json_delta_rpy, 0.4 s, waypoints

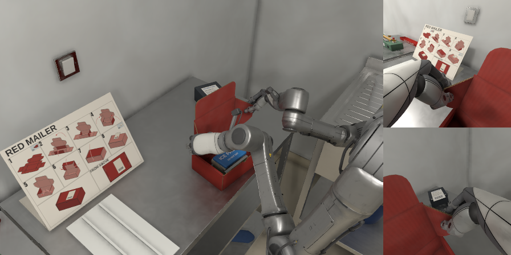R 578 -138 180, 60 33 -73, 48 -88 1, 0, tips 17 43 133, 25 58 135, 6 58 134, -12 65 130. L 607 133 180, 52 -44 -73, -65 -76 0, 0, tips 17 -43 133, 25 -57 135, 6 -57 134, -12 -53 130. Base. Camera 68 854 1001, 48 -60 -64, -78 -62 1

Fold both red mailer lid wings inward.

{"right": {"position": {"x": -8.4, "y": 11.7, "z": 1.2}, "rotation": {"roll": 1.0, "pitch": -1.3, "yaw": -1.9}, "grip": 0.01, "thumb": {"thumb_x": 0.0, "thumb_y": -0.9, "thumb_z": 0.0}, "index": {"index_x": 0.0, "index_y": -1.4, "index_z": -0.1}, "middle": {"middle_x": 0.0, "middle_y": 2.7, "middle_z": 1.1}, "ring": {"ring_x": 0.0, "ring_y": 2.6, "ring_z": 0.0}}, "left": {"position": {"x": -10.7, "y": -8.7, "z": 1.5}, "rotation": {"roll": -1.5, "pitch": -1.3, "yaw": 1.9}, "grip": 0.01, "thumb": {"thumb_x": 0.0, "thumb_y": 1.6, "thumb_z": 0.0}, "index": {"index_x": -1.1, "index_y": 1.1, "index_z": -0.5}, "middle": {"middle_x": 0.3, "middle_y": -2.6, "middle_z": 1.3}, "ring": {"ring_x": 0.1, "ring_y": -4.3, "ring_z": 1.7}}}
